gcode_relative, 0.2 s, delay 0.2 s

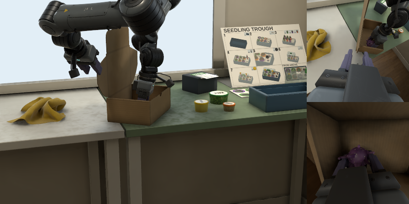R 307 43 27, 18 11 -98, 16 -98 -8, 62. L 416 203 215, -2 -77 -64, -100 2 0, 34. Base. Camera -260 1592 521, 31 -91 -27, -95 -31 -2

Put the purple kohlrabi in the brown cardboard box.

T1 G91 G1 X-0.1 Y0.3 Z-0.7 A0.0 B0.0 C0.0 S81.8
